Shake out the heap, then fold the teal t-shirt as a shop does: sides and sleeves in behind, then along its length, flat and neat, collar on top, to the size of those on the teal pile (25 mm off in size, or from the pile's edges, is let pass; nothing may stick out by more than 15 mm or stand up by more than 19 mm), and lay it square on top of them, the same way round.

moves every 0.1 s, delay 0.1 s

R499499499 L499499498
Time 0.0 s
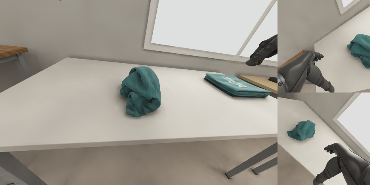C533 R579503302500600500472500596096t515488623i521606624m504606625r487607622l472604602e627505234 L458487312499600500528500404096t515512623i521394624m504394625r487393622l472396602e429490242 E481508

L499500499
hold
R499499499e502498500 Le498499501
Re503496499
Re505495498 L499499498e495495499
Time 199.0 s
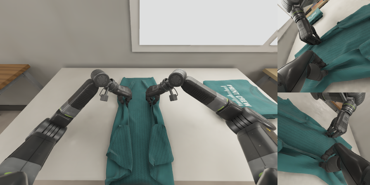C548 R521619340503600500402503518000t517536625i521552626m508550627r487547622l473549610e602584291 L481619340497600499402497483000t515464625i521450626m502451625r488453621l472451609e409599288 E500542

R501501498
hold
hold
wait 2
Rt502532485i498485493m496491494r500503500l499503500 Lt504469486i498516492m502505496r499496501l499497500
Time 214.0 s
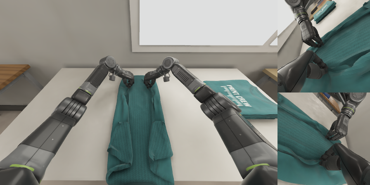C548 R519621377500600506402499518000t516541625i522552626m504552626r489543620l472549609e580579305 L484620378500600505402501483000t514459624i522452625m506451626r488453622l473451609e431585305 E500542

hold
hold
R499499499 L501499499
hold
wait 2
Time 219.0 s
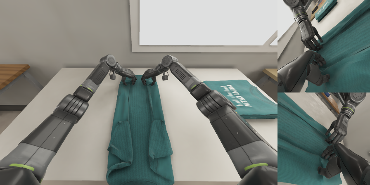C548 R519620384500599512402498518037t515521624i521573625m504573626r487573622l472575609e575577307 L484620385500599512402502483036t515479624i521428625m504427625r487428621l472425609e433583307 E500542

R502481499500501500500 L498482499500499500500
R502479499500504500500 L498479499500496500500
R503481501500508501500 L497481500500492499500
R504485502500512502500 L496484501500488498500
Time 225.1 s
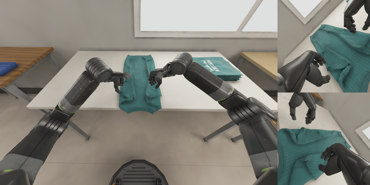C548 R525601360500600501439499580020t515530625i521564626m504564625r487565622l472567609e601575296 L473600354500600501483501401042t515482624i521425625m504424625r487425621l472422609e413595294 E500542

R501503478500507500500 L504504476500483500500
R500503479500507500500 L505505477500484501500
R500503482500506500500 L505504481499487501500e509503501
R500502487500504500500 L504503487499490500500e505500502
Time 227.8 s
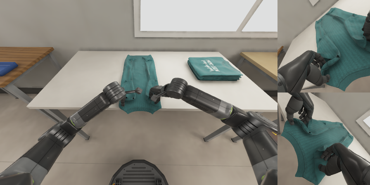C548 R525620346500600500451500587020t515530625i521564626m504564625r487565622l472567609e606585288 L476619344500600500516500401037t515479624i521427625m504427625r487427621l472426609e417604287 E500542

Lt500496500i500505500m500505500r500504500l500505500
Lm500505500r500504500l500505500
Lt500497500i500505500m500505500r500504500l500505500
Rt500500501 Lt500496500i500505500m500505500r500504500l500505500
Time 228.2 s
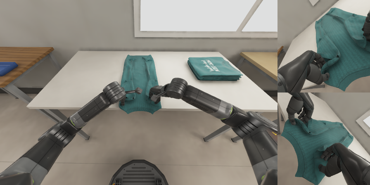C548 R525620346500600500451500587021t515529624i521564626m504564625r487565622l472567609e606585288 L476619344500600500516500401026t515474624i521433625m504433625r487432621l472432609e417604287 E500542

Lt500496500i500505500m500505500r500504500l500505500
Lt500496500i500505500m500505500r500504500l500505500
Lt500496500i500505500m500505500r500504500l500505500
Lt500496500i500505500m500505500r500504500l501505500
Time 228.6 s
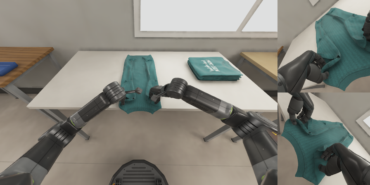C548 R525620346500600500451500587020t515529625i521564626m504564625r487565622l472567609e606585288 L476619344500600500516500401016t515470624i521439625m504439625r487437621l472438609e417604287 E500542

Lt500496500i500505500m500505500r500504500l501505500
Lt500496500i500505500m500505500r500504500l500505500
Lt500496500i500505500m500505500r500505500l500504500
Lt500495500i500506500m500505500r500505500l500504500
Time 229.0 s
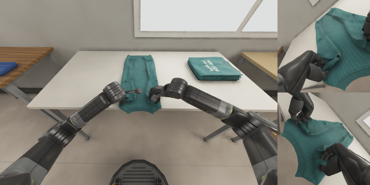C548 R525620346500600500451500587020t515529625i521564626m504564625r487565622l472567609e606585288 L476619344500600500516500401005t515465624i521445626m504445626r487442621l472445609e417604287 E500542

Lt500495500i500506499m500505500r500505500l500505500
Lt500494499i500508498m500506499r500505500l500505500
Lt500496499i500505499m500502499r500506500
Lt502482494i499511496m500505497r501506500
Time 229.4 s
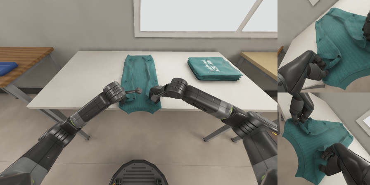C548 R525620346500600500451500587020t515529625i521564626m504564625r487565622l472567609e606585288 L476619344500600500516500401002t515465625i522447626m504449627r487448621l472450609e417604287 E500542

Lt503469487i498518492m501508495
Lt505462481i497521490m501511494
Rt500500499
hold
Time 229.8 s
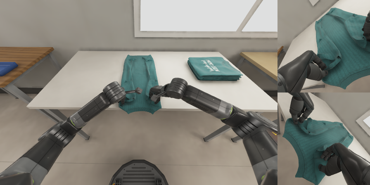C548 R525620346500600500451500587020t515529625i521564626m504564625r487565622l472567609e606585288 L476619344500600500516500401000t514464625i520450626m505448626r488453622l472451609e417604287 E500542

Lt505463482
hold
Rt500500501
L500499498
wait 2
Li497521490
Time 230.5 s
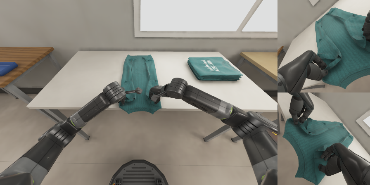C548 R525620346500600500451500587020t515529625i521564626m504564625r487565622l472567609e606585288 L476619344500600500516500401000t515463625i521449626m505448626r488453622l472451609e417605287 E500542

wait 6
L499499498
hold
Rt500500499
hold
hold
hold
Rt500500501
L500499498502500500500
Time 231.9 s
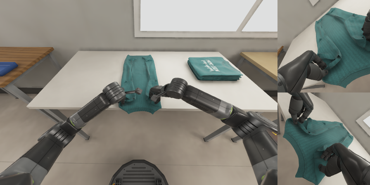C548 R525620346500600500451500587020t515529624i521564626m504564625r487565622l472567609e606585288 L476619344500600500516500401000t515463625i521449626m505448626r488453622l472451609e416605287 E500542

L500499496504501501500
L500498493506501501500
L500498492507502501500
L500499491508502501500
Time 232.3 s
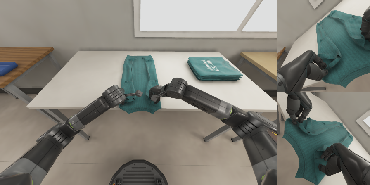C548 R525620346499600500451500587020t515530625i521564626m504564625r487565622l472567609e606585288 L476618342499600506515506401000t515463625i521449626m505448626r488453622l472451609e415605286 E500542

L500499491508502501500
L500499491508502501500
L500499491508502501500
L499500491509502501500
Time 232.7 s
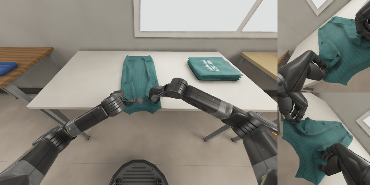C548 R525620346500600500451500587020t515530625i521564626m504564625r487565622l472567609e606585288 L476618340498599516513516402000t515463625i521449626m505447626r488453622l472451609e412607283 E500542

L499501491509502501500e489501492
L500502491508502501500e490500492
L500502492508503501500
L500502493506502501500
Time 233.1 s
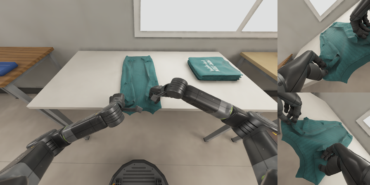C548 R525620346500600500451500587020t515530625i521564626m504564625r487565622l472567609e606585288 L476619337497596527510527404000t515463625i521448626m505447626r488453622l472451609e409607280 E500542

R499500499 L500502494505502500500
hold
hold
hold
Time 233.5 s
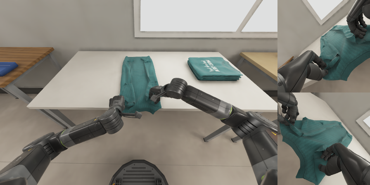C548 R525621347500600500451500587020t515529625i521564626m504564625r487565622l472567609e606585288 L476620336498594534507534406000t515463625i521448626m505447626r488453622l472451609e406608277 E500542

R500499499
Rt500500499i500500499
L499500499
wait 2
Ri500501500r500498500l500498500
Rt500504499i500499500m500498499r500495500l500495500
Rt501508498i500497499m500497499
Rt501509498i500496499
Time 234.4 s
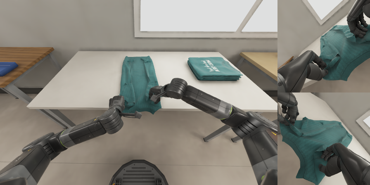C548 R525621347500600500451500587018t515531623i521564625m504563625r487562622l472564609e606585288 L476620336498594534507534406000t515463625i521448626m505447626r488453622l472451609e406608277 E500542

R500499498
R500499496t500503500r500499500l500499500
R500499493t499499500
R500499492t499497501i500501501r500498500l500498500
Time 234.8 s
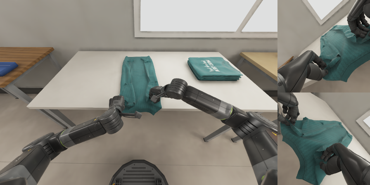C548 R525621346499600500451500587008t516538622i521560624m504561624r487560622l472562609e606586287 L476620336498594534507534406000t515463625i521448626m505447626r488453622l472451609e406608277 E500542

R500499491t499496501
R499499491t500496502i500502501m500500501
R499499491
R500499491t500498501r500499500l500499500
